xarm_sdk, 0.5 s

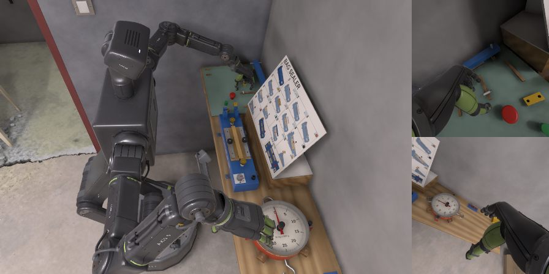R 343 -477 428, 0 0 -100, 100 0 0, 96, tips 15 -12 123, 21 106 124, 4 106 125, -13 107 122, -28 104 102. L 519 423 35, 0 -16 -99, -100 -4 1, 39, tips 15 -10 124, 15 -84 125, 6 -44 74, -10 -41 66, -21 -39 59. Base. Camera 233 -730 1095, 5 62 -79, 100 -5 3
right.set_servo_cartesian([342.7, -477.4, 428.3, -180.0, 0.1, 90.1])
right.set_gripper_position(850)
right.move_thumb(15.0, -12.0, 123.1)
right.move_index(21.1, 105.6, 124.2)
right.move_middle(4.0, 106.3, 125.3)
right.move_ring(-12.5, 106.7, 121.6)
right.move_little(-28.1, 104.4, 102.2)
left.set_servo_cartesian([519.1, 423.1, 35.1, 179.3, -9.4, -87.4])
left.set_gripper_position(342)
left.move_thumb(15.4, -10.3, 124.2)
left.move_index(15.3, -84.2, 125.3)
left.move_middle(6.4, -43.6, 73.7)
left.move_ring(-9.5, -40.7, 65.9)
left.move_little(-21.3, -39.3, 59.2)
base.move(0.0, 0.0, 0.0)

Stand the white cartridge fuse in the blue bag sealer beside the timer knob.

right.set_servo_cartesian([342.5, -477.1, 428.5, -180.0, 0.1, 90.1])
left.set_servo_cartesian([518.3, 429.3, 31.8, 179.9, -26.9, -88.2])
left.set_gripper_position(92)
left.move_thumb(15.3, -29.4, 124.4)
left.move_index(15.3, -62.9, 125.4)
left.move_middle(6.4, -43.6, 73.8)
left.move_ring(-9.5, -40.8, 66.0)
left.move_little(-21.0, -39.3, 58.4)
